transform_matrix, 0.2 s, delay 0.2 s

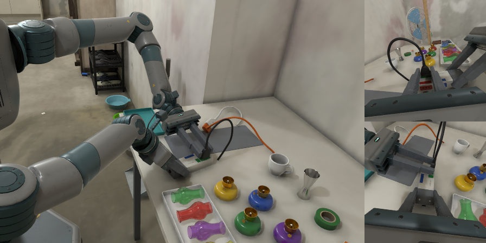R 553 332 17, 30 60 -74, 90 -44 0, 50. L 594 407 54, 88 -42 -23, -44 -90 -2, 34. Camera 901 -348 648, -40 76 -52, 86 50 8
right matrix: 0.326 0.898 0.297 0.553 0.667 -0.441 0.600 0.332 0.670 0.003 -0.743 0.017; gripper: 0.050
left matrix: 0.201 -0.440 0.875 0.594 -0.122 -0.898 -0.423 0.407 0.972 -0.022 -0.234 0.054; gripper: 0.034

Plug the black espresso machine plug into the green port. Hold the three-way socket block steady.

right matrix: 0.325 0.898 0.297 0.553 0.666 -0.440 0.602 0.332 0.671 0.002 -0.741 0.014; gripper: 0.040
left matrix: 0.231 -0.439 0.868 0.594 -0.135 -0.898 -0.419 0.408 0.964 -0.021 -0.267 0.041; gripper: 0.000
